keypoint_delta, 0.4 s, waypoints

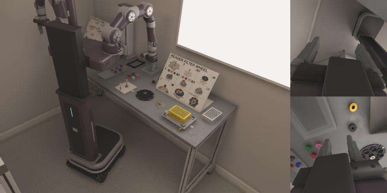R 86 901 1614, 0 100 -1, 65 -1 -76, 42. L -779 707 1774, 0 100 0, 90 0 -45, 94. Base. Camera 1014, 3 59 80, 100 -4 0

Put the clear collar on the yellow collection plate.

R557513574496500496508501508 L500500499500500501500500501 B500500500
